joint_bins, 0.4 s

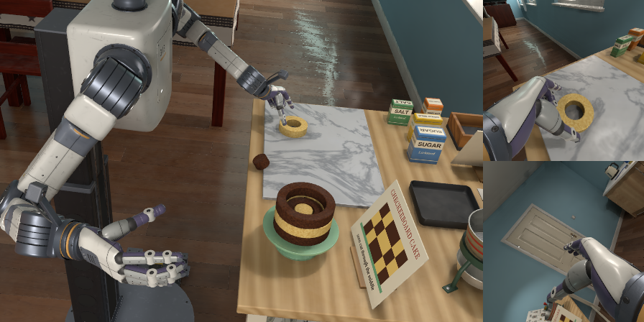R joints -36 13 83 125 -69 44 -134, 255 -560 1276, 89 42 17, 43 -90 2, 96, tips 15 -12 123, 21 106 124, 4 106 125, -13 107 122, -28 104 102. L joints -6 66 -28 115 1 -70 143, 463 446 914, 53 -11 -84, -19 -98 0, 72, tips 15 13 123, 15 -105 124, 7 -43 74, -10 -40 66, -22 -39 59. Torso joints 825. Base. Camera 383 -1148 1874, -3 80 -60, 99 10 8

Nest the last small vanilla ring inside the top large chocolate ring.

128 128 128 128 128 128 128 255 128 128 128 128 128 128 128 128 128 128 128 128 128 128 128 141 107 121 106 119 134 118 191 128 128 128 128 128 128 128 128 128 128 128 128 128 128 128 128 128 128 128
